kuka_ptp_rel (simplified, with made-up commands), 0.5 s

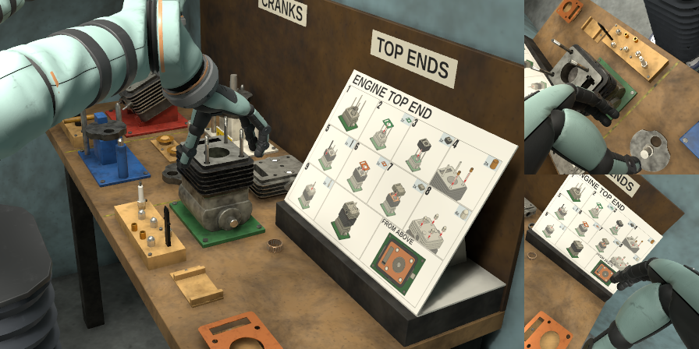R joints 74 121 -45 135 124 -66 64, 378 -305 1138, 0 19 -98, 100 1 0, 81, tips 13 -10 103, 20 89 104, 6 90 105. L joints 100 72 -88 85 -94 97 91, 517 304 1033, -2 44 -90, 2 90 44, 48, tips 13 -9 105, 20 -70 105, 5 -70 105. Torso joints 239. Base. Camera 71 -991 1477, 42 79 -44, 89 -46 2

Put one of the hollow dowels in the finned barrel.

R: PTP_REL {A1 8.32, A2 -29.54, A3 -10.85, A4 -1.31, A5 -16.36, A6 2.78, A7 23.26}
L: PTP_REL {A1 0.05, A2 0.17, A3 0.04, A4 0.24, A5 -0.01, A6 0.00, A7 0.09}
L: GRIP(48.1)
